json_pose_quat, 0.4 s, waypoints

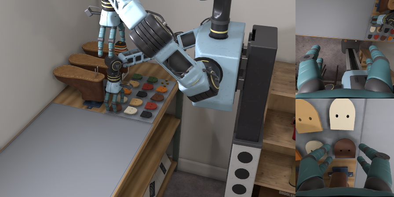R 510 -163 31, 0 0 -100, 8 100 0, 66, tips 19 -41 131, 19 41 131, -19 41 131, -19 -41 131. L 404 139 484, 0 0 -100, 0 -100 0, 112, tips 19 66 131, 19 -66 131, -19 -66 131, -19 66 131. Base. Camera -43 1357 1088, 21 -82 -54, -97 -26 2
{"right": {"position": [0.510, -0.163, 0.031], "rotation": [0.000, 0.039, 0.999, -0.001], "gripper": 0.066, "thumb": [0.019, -0.041, 0.131], "index": [0.019, 0.041, 0.131], "middle": [-0.019, 0.041, 0.131], "ring": [-0.019, -0.041, 0.131]}, "left": {"position": [0.404, 0.139, 0.484], "rotation": [0.000, -1.000, 0.000, 0.001], "gripper": 0.112, "thumb": [0.019, 0.066, 0.131], "index": [0.019, -0.066, 0.131], "middle": [-0.019, -0.066, 0.131], "ring": [-0.019, 0.066, 0.131]}, "base": [0.000, 0.000, 0.000]}

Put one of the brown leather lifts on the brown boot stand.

{"right": {"position": [0.510, -0.163, 0.018], "rotation": [0.001, 0.039, 0.999, -0.001]}}
